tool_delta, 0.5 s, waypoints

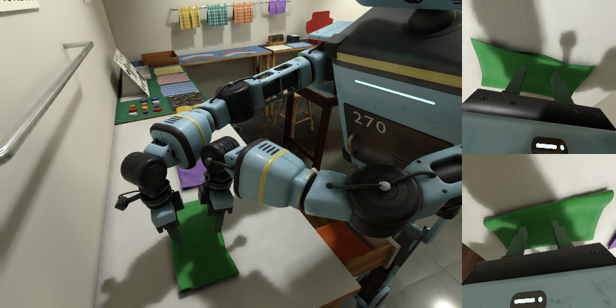R -169 504 397, 14 99 4, -33 1 94, 50. L -73 506 430, -17 98 -5, 34 1 -94, 51. Base. Camera 1349, -3 56 83, 100 5 0

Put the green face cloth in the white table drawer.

R508505540501500503500 L499499542501500503500 B500500500
